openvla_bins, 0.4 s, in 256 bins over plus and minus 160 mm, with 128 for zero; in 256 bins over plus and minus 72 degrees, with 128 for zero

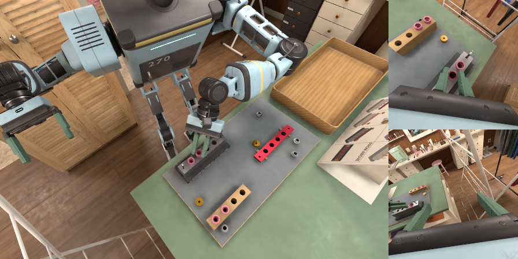R -388 44 526, 52 85 2, -84 52 -18, 110. L 16 74 664, -19 91 36, -93 -28 22, 23. Base. Camera 702, -5 -52 -85

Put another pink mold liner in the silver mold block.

128 128 128 128 128 128 255 128 132 135 128 128 128 87 128 128 128
